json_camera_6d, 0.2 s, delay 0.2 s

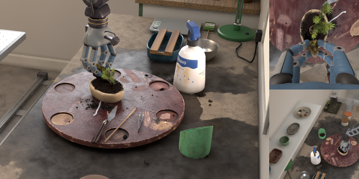R -115 -67 1438, -3 87 49, -70 34 -63, 16, tips 19 -17 146, 18 15 146, -18 16 146, -18 -11 146. Camera 786, 2 -86 -50
{"arm": {"position": [-0.115, -0.067, 1.438], "rotation": [0.718, 0.360, -0.596, -0.696, 0.340, -0.633], "gripper": 0.016, "thumb": [0.019, -0.017, 0.146], "index": [0.018, 0.015, 0.146], "middle": [-0.018, 0.016, 0.146], "ring": [-0.018, -0.011, 0.146]}}

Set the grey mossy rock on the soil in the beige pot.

{"arm": {"position": [-0.110, -0.048, 1.442], "rotation": [0.724, 0.357, -0.590, -0.689, 0.343, -0.638], "gripper": 0.001, "thumb": [0.019, -0.005, 0.142], "index": [0.018, -0.002, 0.139], "middle": [-0.018, -0.002, 0.139], "ring": [-0.018, 0.007, 0.138]}}
